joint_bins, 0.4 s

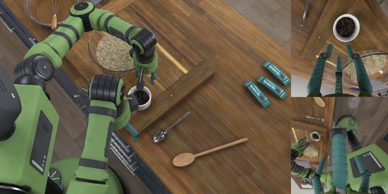R joints 129 9 -82 87 129 -103 85, 349 30 418, 0 0 -100, 0 -100 0, 102. L joints 39 69 -30 118 -99 106 -30, 397 340 143, 2 -2 -100, -93 -36 -1, 43. Torso joints 830. Camera 476 -312 1336, -6 43 -90, 100 8 -3

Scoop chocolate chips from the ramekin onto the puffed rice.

128 128 128 128 128 128 128 255 178 95 70 101 117 124 200 106 128
